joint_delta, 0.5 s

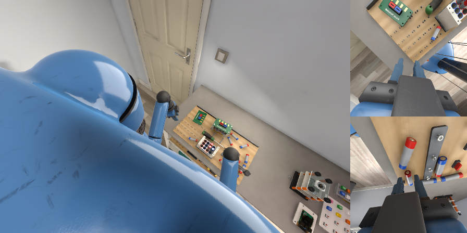R joints -23 -9 102 -24 -102 -73, 364 -192 47, 3 -42 -90, 100 5 0, 30. L joints 28 -8 124 20 -111 -72, 378 294 156, 20 -25 -95, -79 -61 0, 30. Torso joints 766. Base. Camera 79 43 874, 36 32 -88, 66 -75 0

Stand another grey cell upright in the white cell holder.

R499503459504533520500 B500500500
